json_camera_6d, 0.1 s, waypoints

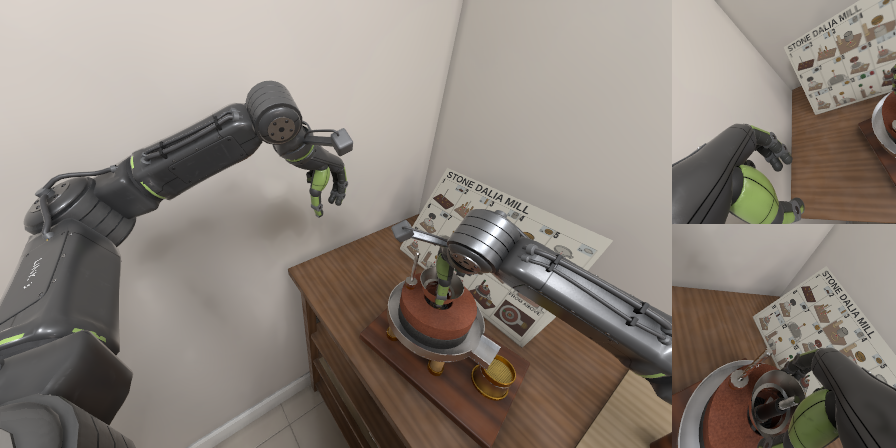R 211 118 549, 0 81 59, 37 -55 75, 74, tips 15 3 125, 24 93 126, 6 91 125, -10 43 56, -22 42 51. L -17 -40 559, -1 81 58, -55 48 -68, 40, tips 15 -19 125, 24 -74 125, 6 -74 125, -10 -40 66, -22 -39 59. Base. Head 28 36. Camera 621, 0 -81 -58
{"right": {"position": [0.211, 0.118, 0.549], "rotation": [-0.930, -0.214, 0.298, 0.366, -0.550, 0.750], "gripper": 0.074, "thumb": [0.015, 0.003, 0.125], "index": [0.024, 0.093, 0.126], "middle": [0.006, 0.091, 0.125], "ring": [-0.010, 0.043, 0.056], "little": [-0.022, 0.042, 0.051]}, "left": {"position": [-0.017, -0.040, 0.559], "rotation": [0.836, 0.323, -0.444, -0.549, 0.482, -0.683], "gripper": 0.040, "thumb": [0.015, -0.019, 0.125], "index": [0.024, -0.074, 0.125], "middle": [0.006, -0.074, 0.125], "ring": [-0.010, -0.040, 0.066], "little": [-0.022, -0.039, 0.059]}, "base": [0.000, 0.000, 0.000], "head": [0.484, 0.621]}

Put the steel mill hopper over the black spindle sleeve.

{"right": {"position": [0.212, 0.124, 0.551], "rotation": [-0.931, -0.210, 0.299, 0.366, -0.539, 0.759], "gripper": 0.059, "thumb": [0.015, 0.029, 0.124], "index": [0.023, 0.082, 0.127], "middle": [0.006, 0.075, 0.123], "ring": [-0.010, 0.043, 0.056], "little": [-0.021, 0.041, 0.052]}, "left": {"position": [-0.017, -0.040, 0.559], "rotation": [0.835, 0.325, -0.444, -0.551, 0.484, -0.680], "gripper": 0.040, "thumb": [0.015, -0.019, 0.124], "index": [0.023, -0.075, 0.125], "middle": [0.006, -0.074, 0.125], "ring": [-0.010, -0.040, 0.066], "little": [-0.021, -0.039, 0.059]}, "base": [0.000, 0.000, 0.000], "head": [0.484, 0.621]}
